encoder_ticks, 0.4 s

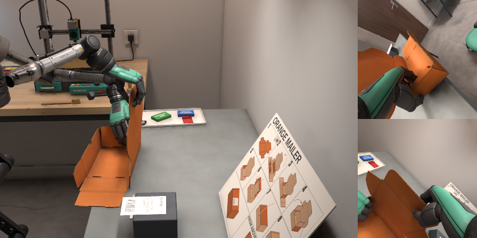R joints 95 30 -88 91 56 -68 57, 598 -42 1096, 11 -1 -99, 98 17 11, 0, tips 15 39 122, 19 52 124, 4 48 123, -11 46 119, -27 61 108. L joints 47 32 -47 79 77 -65 -78, 550 103 894, 34 0 -94, 12 99 4, 26, tips 15 -30 123, 21 -72 126, 4 -70 125, -12 -66 122, -28 -67 109. Torso joints 329. Base. Camera 690 -1223 1571, 4 91 -41, 100 -4 -1
3124,2391,1046,3079,2681,1274,2693,0,15,39,122,19,52,124,4,48,123,-11,46,119,-27,61,108,2582,2409,1509,2950,2928,1304,1165,26,15,-30,123,21,-72,126,4,-70,125,-12,-66,122,-28,-67,109,329,0,0,2048

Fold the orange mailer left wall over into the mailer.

3119,2390,1042,3076,2679,1277,2695,0,14,64,110,19,35,115,5,35,115,-11,43,118,-27,62,109,2586,2391,1504,2913,2934,1299,1153,40,15,-19,124,21,-76,125,4,-75,126,-12,-74,121,-28,-75,109,329,0,0,2048
